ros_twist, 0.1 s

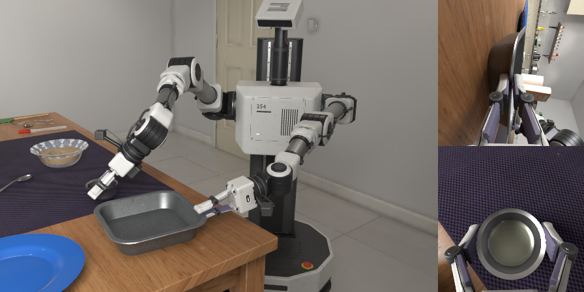R 707 -485 32, 5 -69 -72, -100 -9 1, 82. L 833 -180 44, 56 -81 -20, 12 -16 98, 5. Camera 1688 -39 474, -95 -11 -30, -12 99 1

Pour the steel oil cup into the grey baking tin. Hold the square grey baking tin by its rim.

right_twist: {linear: {x: 0.042, y: 0.047, z: 0.120}, angular: {x: 0.01, y: -0.01, z: 0.35}}
right_gripper: {position: 0.072}
left_twist: {linear: {x: 0.000, y: 0.000, z: 0.000}, angular: {x: 0.00, y: 0.00, z: 0.00}}
left_gripper: {position: 0.000}
